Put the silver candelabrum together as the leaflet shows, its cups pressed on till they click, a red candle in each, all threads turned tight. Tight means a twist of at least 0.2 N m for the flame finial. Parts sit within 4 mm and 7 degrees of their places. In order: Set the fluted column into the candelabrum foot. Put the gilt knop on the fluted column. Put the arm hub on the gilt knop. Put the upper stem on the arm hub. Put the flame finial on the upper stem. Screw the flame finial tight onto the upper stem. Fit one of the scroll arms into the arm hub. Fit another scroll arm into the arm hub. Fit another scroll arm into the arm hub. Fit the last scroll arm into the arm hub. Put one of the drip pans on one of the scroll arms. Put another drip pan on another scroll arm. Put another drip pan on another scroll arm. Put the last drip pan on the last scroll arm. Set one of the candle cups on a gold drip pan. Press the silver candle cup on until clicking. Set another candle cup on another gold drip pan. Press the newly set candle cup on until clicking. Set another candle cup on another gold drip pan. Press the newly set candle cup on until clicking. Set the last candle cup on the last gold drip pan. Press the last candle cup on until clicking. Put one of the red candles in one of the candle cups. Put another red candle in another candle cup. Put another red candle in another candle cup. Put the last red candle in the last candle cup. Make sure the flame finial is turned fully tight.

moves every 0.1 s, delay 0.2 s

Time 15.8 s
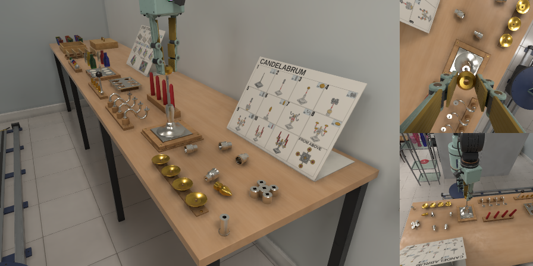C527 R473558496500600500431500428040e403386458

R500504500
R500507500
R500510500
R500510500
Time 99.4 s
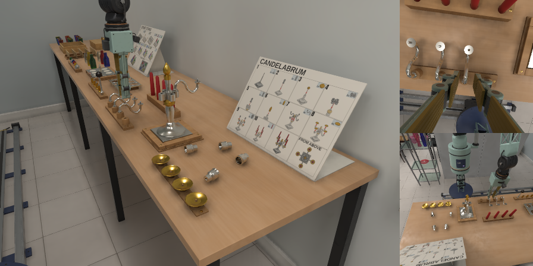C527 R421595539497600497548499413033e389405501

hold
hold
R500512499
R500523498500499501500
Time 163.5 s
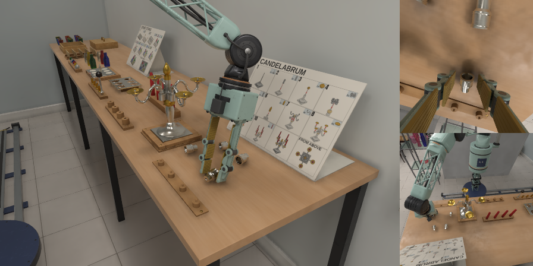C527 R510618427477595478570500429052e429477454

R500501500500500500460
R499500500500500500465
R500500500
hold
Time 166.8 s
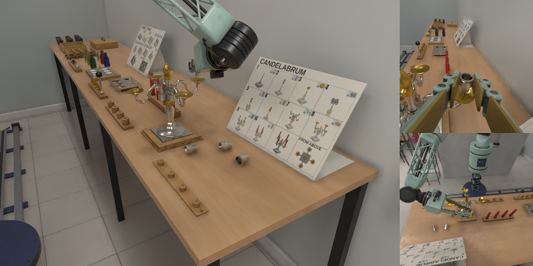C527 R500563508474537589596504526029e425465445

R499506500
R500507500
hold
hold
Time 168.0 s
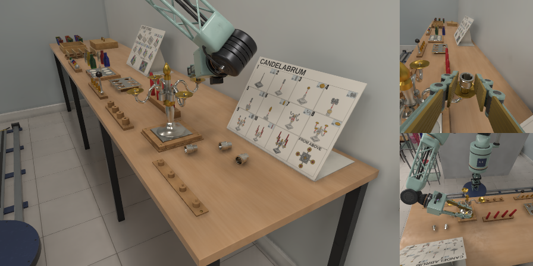C527 R500567508474537589596504526038e426468445

R501483500
R501480499
R500483499500500500476
R500491500
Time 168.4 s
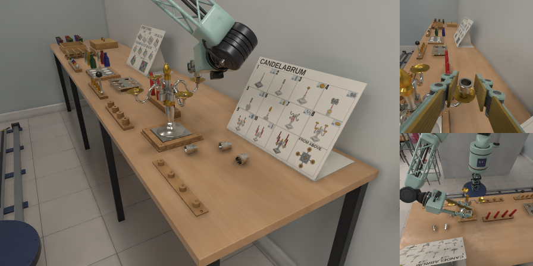C527 R500562508474537589596504526038e425466445

hold
R500503500
R500503500
R500504500
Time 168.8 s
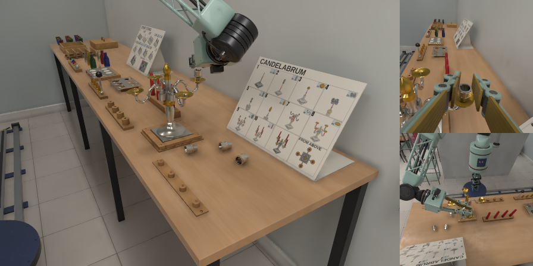C527 R500559508474537589596504526020e424462445

R501507500
R501507501
R501508501
R500510501
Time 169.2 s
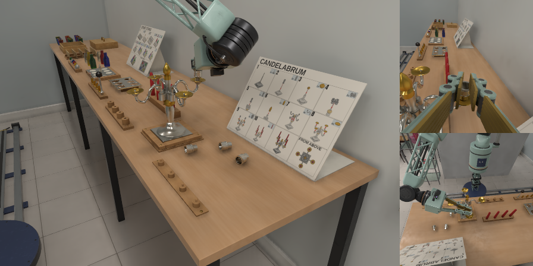C527 R501561508474537589596504526014e425464445

R501511500
R500510500
R500508500
R499503500
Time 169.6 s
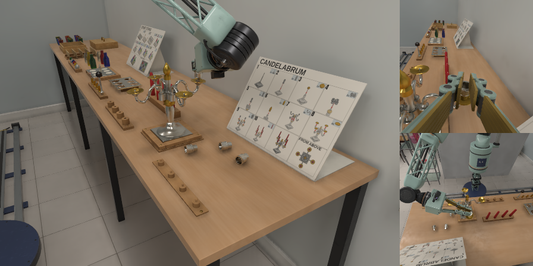C527 R501563508474536590596504526014e426467445

R499497500
R498494500
R498493500
R499494500
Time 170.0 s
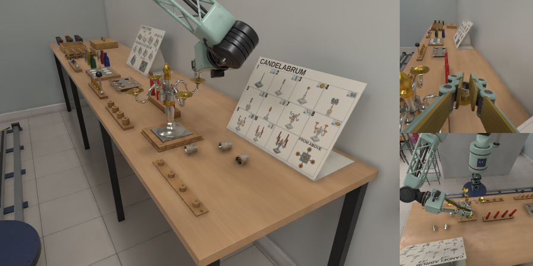C527 R501561508474536590596504526014e425466445

hold
hold
hold
R509496487499502500538
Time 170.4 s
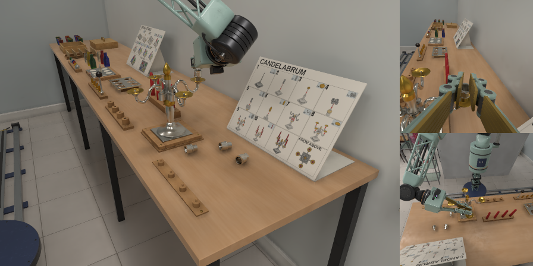C527 R500560508474537589597504526014e425462445

R519495474498505499500
R527504461498510499500
R531518457497516499500
R531527452495520498500
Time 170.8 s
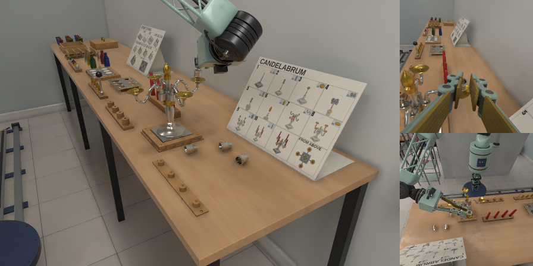C527 R506558500479539590598504521023e424463442

R527530451494523498500
R522534450492526498500
R517537449491527499500
R512537449490527500500
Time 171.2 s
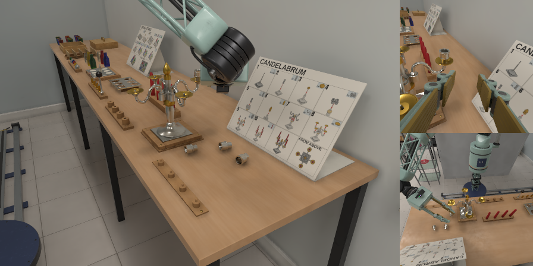C527 R518571479505544589600504492052e422464428

R510539449490527501500
R505540450490525502500
R501542450491523502500
R499543455492520503500
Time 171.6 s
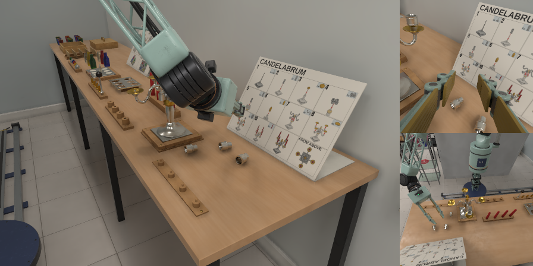C527 R523587457537553577589502455052e417456418

R498542461493516503500
R501536476494511502500
R504527490496507501500
R503515498497504501500
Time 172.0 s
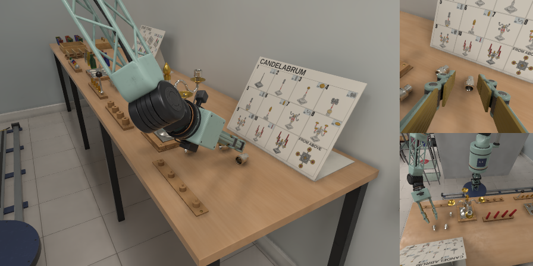C527 R522603440552559562576501436052e415457411

hold
R500500500
hold
hold
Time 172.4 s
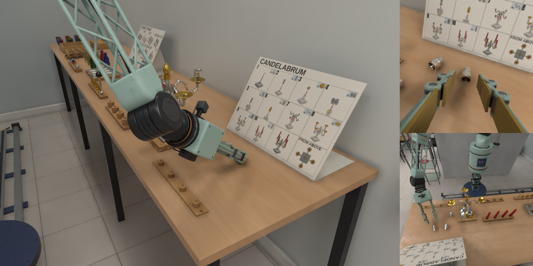C527 R523610438555561557572500431052e416460411

hold
R505506506
R510512511
R513516514
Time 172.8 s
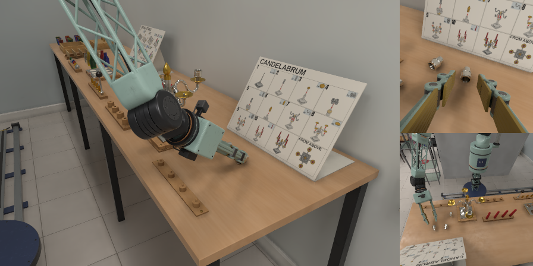C527 R524611438555561557572500431052e416460412

R512514513
R510510510
R506507507
R503504503
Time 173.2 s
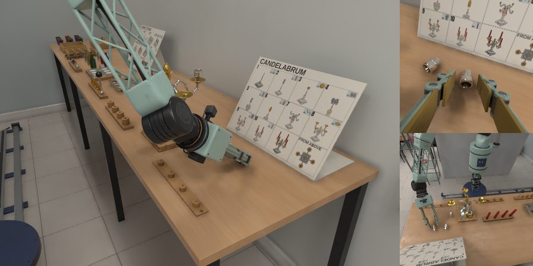C527 R529617444554562557573501431052e419467416

hold
hold
R500499500499501500460
R500500500499500500460
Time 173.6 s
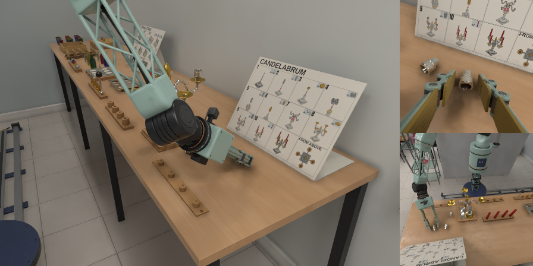C527 R530618445554562557572500431052e420469417

R500500501500500500460
R500500500500500500460
R500500500500500500470
hold
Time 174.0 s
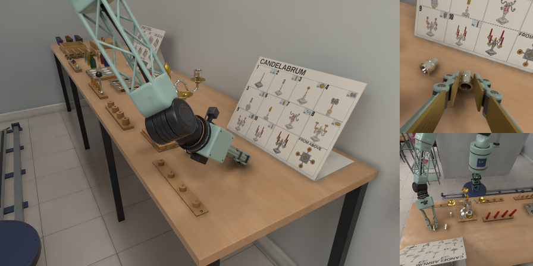C527 R530618445555562556572500430029e420469418

R500500500
hold
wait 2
R496484498503497502500
R491467497505493505500
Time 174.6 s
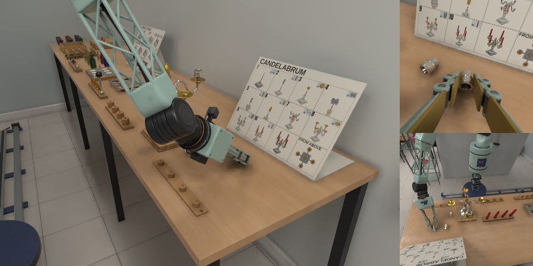C527 R530618445555562556572500431029e420468418

R484458495506488509500
R481460495507484513500
R478463495506483516500
R476465496504483520500
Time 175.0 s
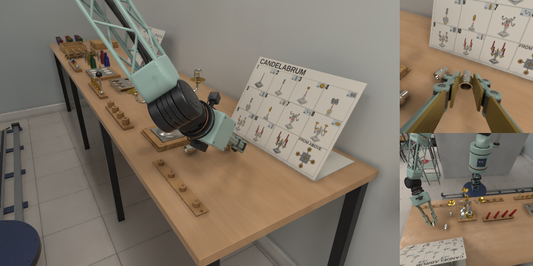C527 R525604444543562566579510439029e417462414

R476467499500483523500
R475467501494484526500
R475466504488485528500
R475465507480488529500
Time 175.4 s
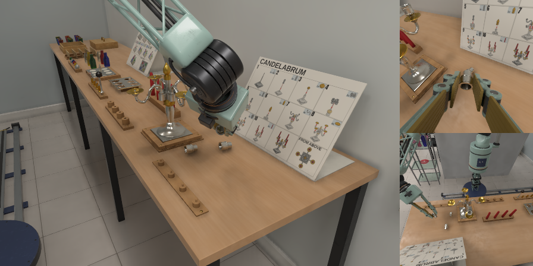C527 R515589443507569572583536458029e417463413

R476466510473491528500
R477467515468494525500
R479469519465497521500
R481471524463501517500
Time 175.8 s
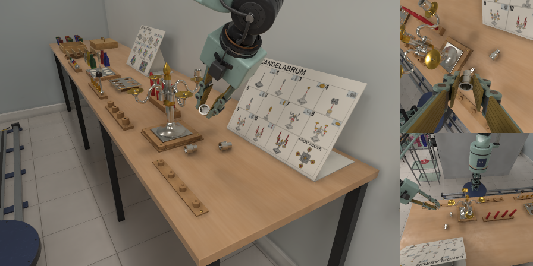C527 R506576445473581552572553456029e422465428

R482474528461503513500
R483480536461504508500
R484486542463505504500
R486498537471504501500
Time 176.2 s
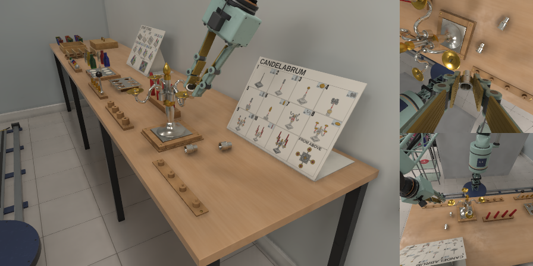C527 R497562457451587504556535425029e424458455

R490507528481503500500
R494508515491502500500
hold
hold
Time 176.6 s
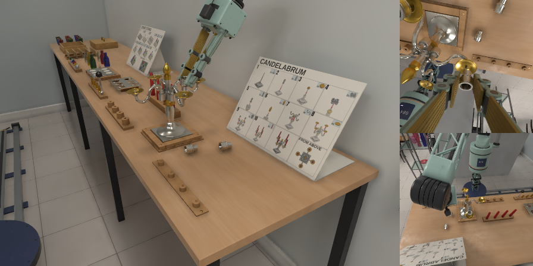C527 R492562471449582474551505414029e423455480

R500500500501501500500
R499500500
hold
R500502500
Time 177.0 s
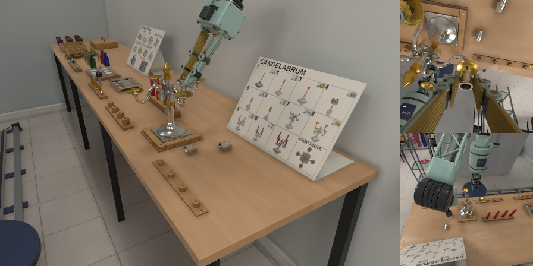C527 R491562472449582475550505414029e423455481

R500506501
R499507500
R499506500501500500500
R500506500
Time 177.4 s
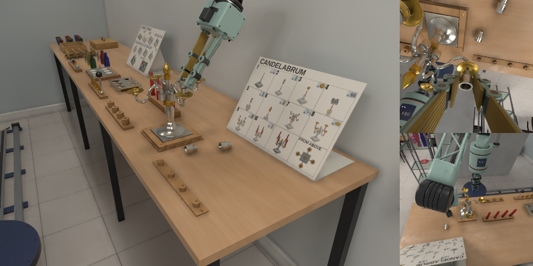C527 R491564472449582474550505414029e423456482

R500507500
R500505501
hold
hold
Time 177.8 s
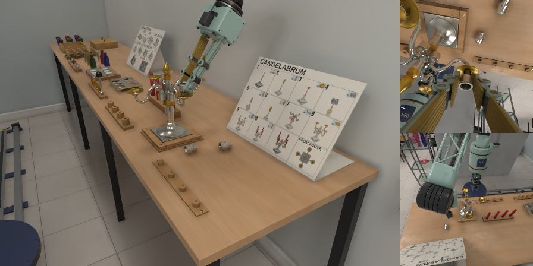C527 R491566472449582475550506414029e424457481

R500500500
R500500500500500500510
R500500500500500500508
hold
hold
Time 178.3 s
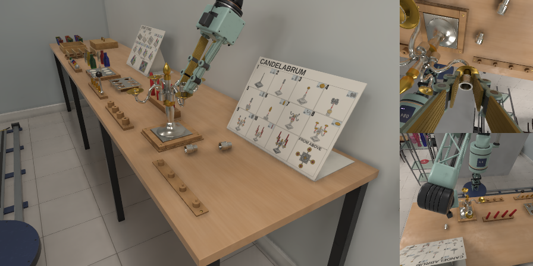C527 R491567472449582475551505414029e424457481

R500499500
R497491498
R495482496
R494478495
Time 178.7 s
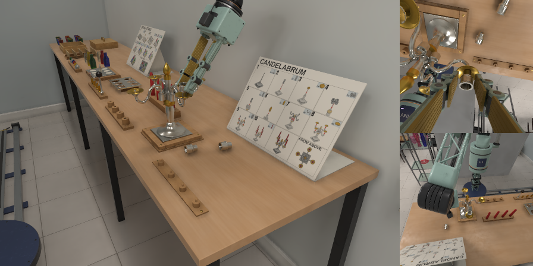C527 R491566472449582475551505414037e423457481

R495481496500500500476
R497489498
R499497500
R500502500
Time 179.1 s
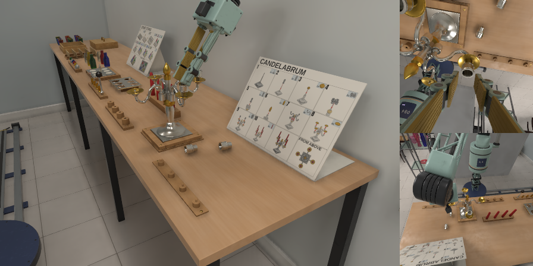C527 R489559470449583475551505414037e421449480

R500503500
R500504499
R501507499
R501508499
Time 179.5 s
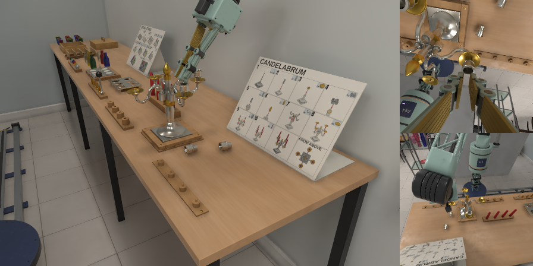C527 R488558470449582475551505414013e421448480

R500508500
R500509500
R500511500
R500510499
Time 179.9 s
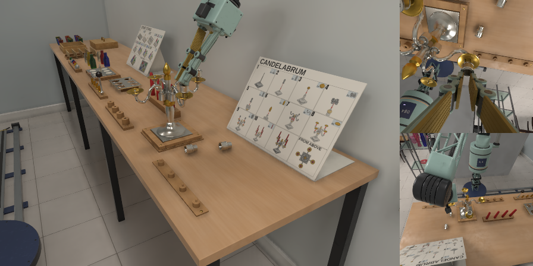C527 R489560469449582475551505414013e422450480

R499508500
R499503501
R498498502
R498494502
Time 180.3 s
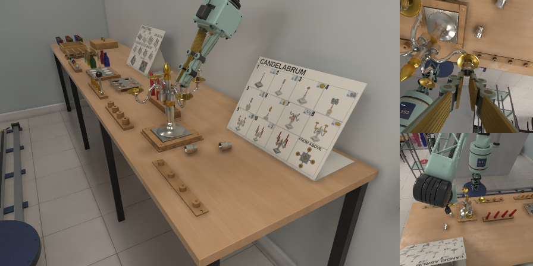C527 R489561469449582475551505414013e422451480

R499492502
R499494501
hold
hold
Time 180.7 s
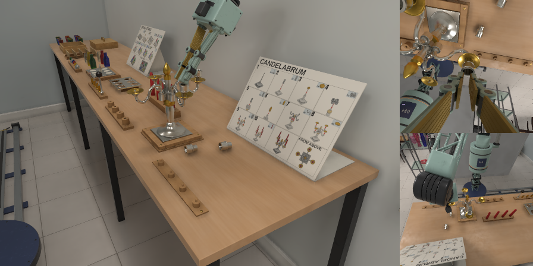C527 R488559470449582475551505414013e421449480

hold
hold
R510497510501501498538
R522498521502502496500
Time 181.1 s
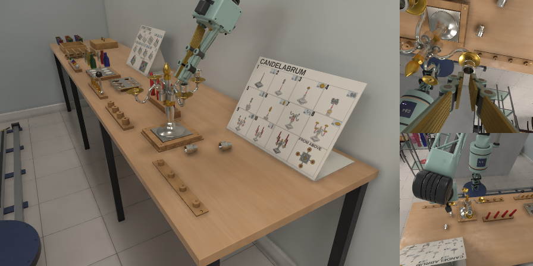C527 R488558470449582475551505414013e421448480

R532514526504503492500
R537534524505505488500
R538547514506506485500
R537552502508507482500
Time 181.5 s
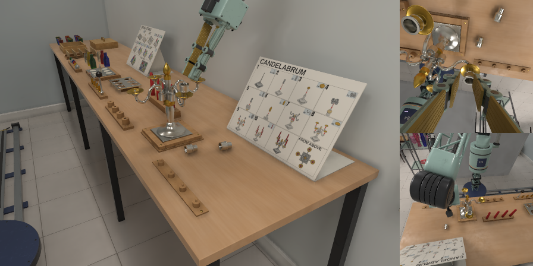C527 R497559477454586479549504413038e423455483

R534553489508507480500
R531553482508506479500
R525553479507505481500
R519550477505505483500
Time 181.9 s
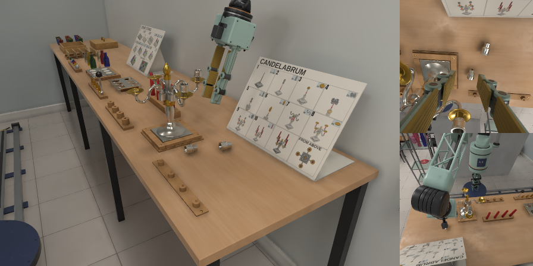C527 R512581479472595489540502408051e425462478

R512541483503503487500
R504528490502501491500
R501514496
hold
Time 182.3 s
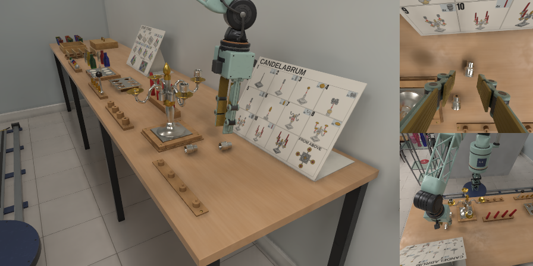C527 R520603470490599497534500406051e426461470

hold
hold
hold
hold
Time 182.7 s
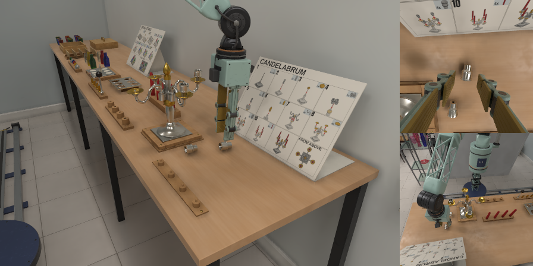C527 R521606469495600498534500406051e425459469

R500510500
R500520499
R500526499
R499524499
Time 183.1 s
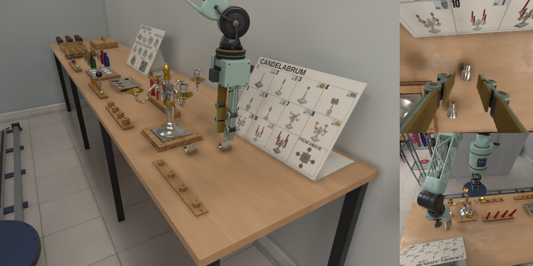C527 R521607469495600498534500406051e425460469

R499518500
R499513500
R499506500
hold
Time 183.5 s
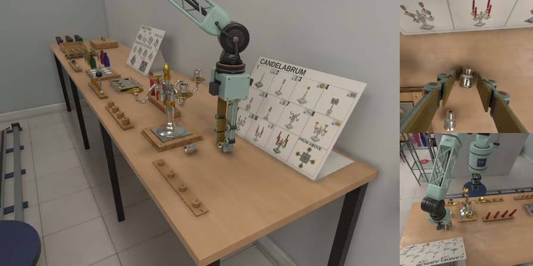C527 R520617469494600498534500406051e427467469

hold
R500500500500500500460
R500500500500500500460
R501500500500500500460
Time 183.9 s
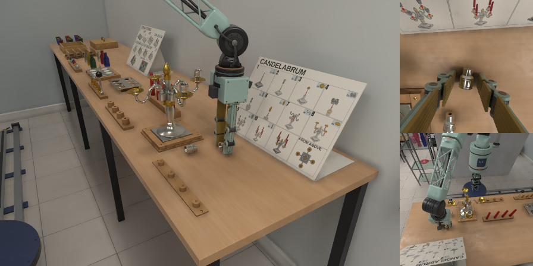C527 R520619469495600498534500406051e427468469

R501500500500500500463
hold
hold
hold
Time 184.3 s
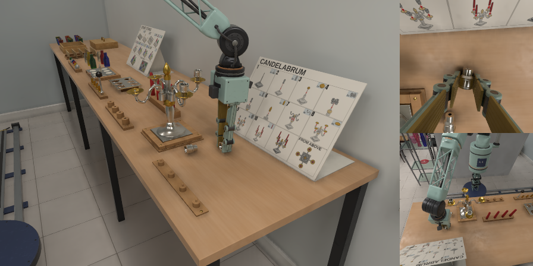C527 R520619469495600498534500406029e427468469

hold
R494488493500504503500
R487475486499508506500
R478465477498514511500
R470465472497520517500
R466466471498524523500
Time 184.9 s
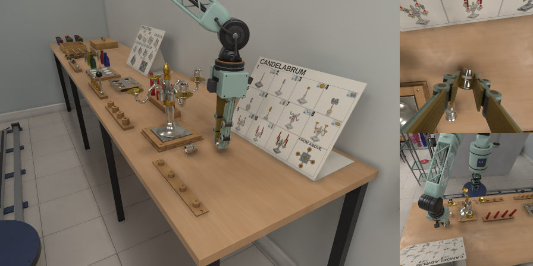C527 R516612465490599497526500403029e426465467

R463467474500526526500
R463471479503527527500
R463472484505528527500
R463474488508528526500
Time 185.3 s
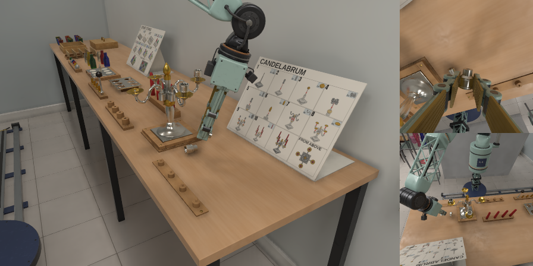C527 R503599454466594503494501400029e427466457

R463474492512528525500
R464474496515528523500
R464475500517528522500
R464474505518528520500
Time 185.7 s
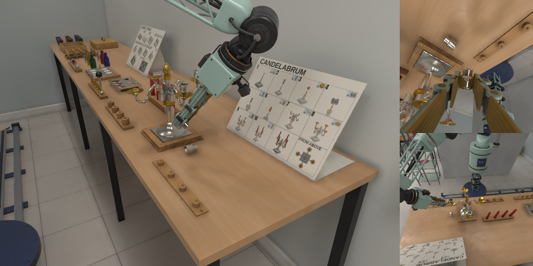C527 R488587449444577530453501411029e427476441

R465474508520528517500
R467475512520527514500
R468477516519525512500
R469478520519523509500
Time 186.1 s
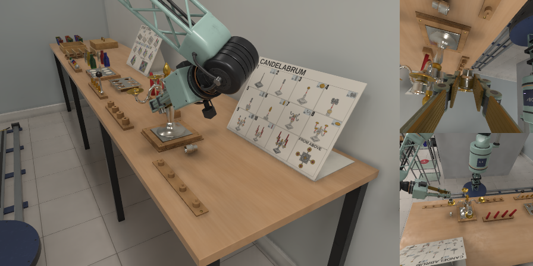C527 R472576452448549570421503438029e421469421

R470480524518522507500
R470483529517520506500
R470487535516518504500
R474493537514515502500
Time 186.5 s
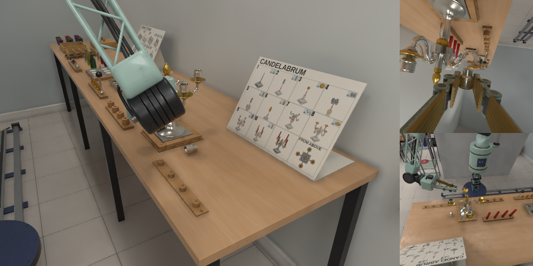C527 R457566463478517596403504477029e413456408

R482503528510510501500
R490509518506504501500
R496507508
hold
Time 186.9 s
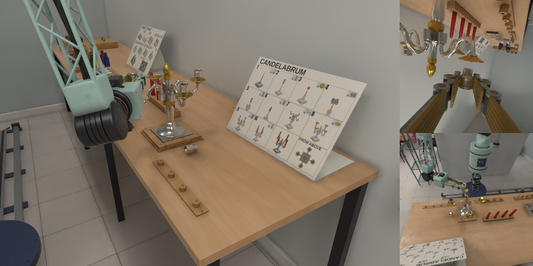C527 R447564477500499600400504500029e412453407

hold
R500500500500501500500
hold
hold
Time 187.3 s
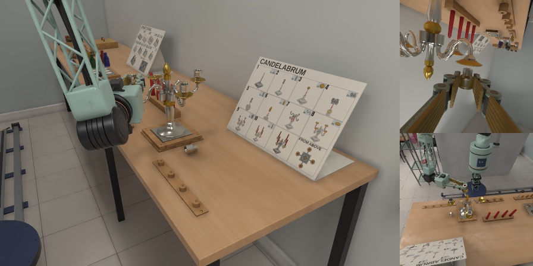C527 R447566478499498600400504499029e413456407

R499503500
R499506500499500499500
R500506500
R500505500
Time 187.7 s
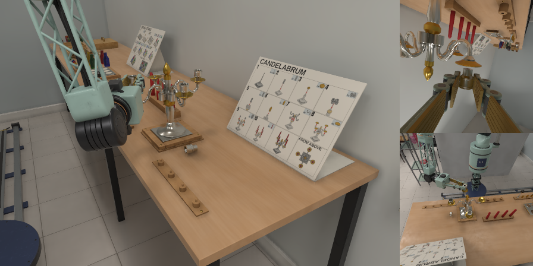C527 R446566478500497600400504500029e413456407

R501506500
R501507500
hold
hold
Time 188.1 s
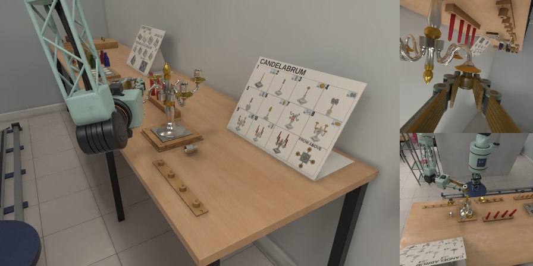C527 R447569478500498600400505500029e413458407

hold
R500500500500500500510
R500500500500500500508
hold
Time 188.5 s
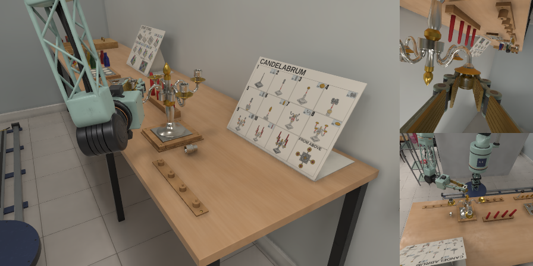C527 R447570478500498600400505500029e414459407

hold
R500495498
R499485495
R499479493
